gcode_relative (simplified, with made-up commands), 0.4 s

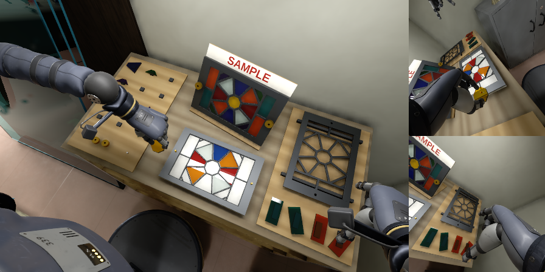R 460 -402 249, 0 0 -100, 100 0 0, 72, tips 15 -12 123, 15 106 124, 6 44 74, -10 40 66, -21 39 60. L 398 74 111, -3 0 -100, -21 98 1, 13, tips 15 -29 124, 15 -69 125, 7 -45 63, -10 -42 56, -22 -42 51. Base. Camera 270 -194 708, 34 25 -91, 54 -84 -3

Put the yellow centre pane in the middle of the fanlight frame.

T1 G91 G1 X0.0 Y0.0 Z0.0 A0.0 B0.0 C0.0 S71.7
T2 G91 G1 X29.7 Y-101.5 Z-22.0 A-0.4 B0.7 C-2.1 S0.0
